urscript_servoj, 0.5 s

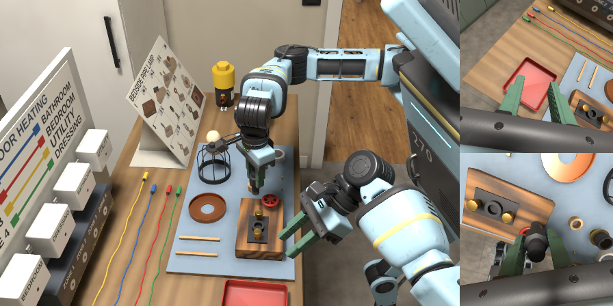R joints 106 26 -81 90 87 -98 -136, 515 -108 155, -1 0 -100, 34 -94 0, 32. L joints 109 44 -79 129 -130 96 84, 507 178 239, 70 7 -71, 9 -100 -1, 35. Torso joints 461. Base. Camera 680 699 927, -10 -76 -64, -99 16 -4
servoj([1.8554, 0.4464, -1.4202, 1.5745, 1.5243, -1.7030, -2.3671]) # right
rq_move(181) # right
servoj([1.8938, 0.7709, -1.3839, 2.2467, -2.2617, 1.6789, 1.4674]) # left
rq_move(174) # left
set_torso([0.461])
set_base([0.000, 0.000, 0.0000])

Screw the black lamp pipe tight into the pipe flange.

servoj([1.8575, 0.2061, -1.4468, 1.3685, 1.4942, -1.6678, -2.6408]) # right
rq_move(208) # right
servoj([1.8965, 0.7695, -1.3820, 2.2484, -2.2601, 1.6814, 1.4683]) # left
set_base([0.000, 0.000, -0.0001])
